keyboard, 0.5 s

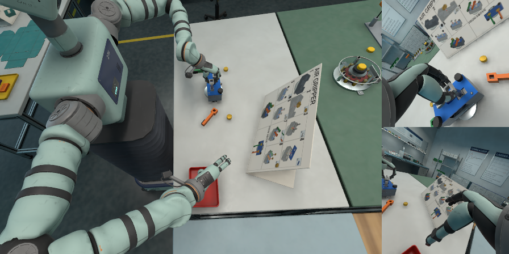R -2 628 177, 12 85 51, 87 -34 36, 81, tips 13 -10 103, 18 89 104, 3 90 105. L 16 720 610, 0 100 0, -100 0 -3, 18, tips 13 -23 104, 18 -53 105, 3 -53 105. Base. Camera 1714, -10 88 46, 99 12 0

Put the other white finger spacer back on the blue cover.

L> d1 f17 x15
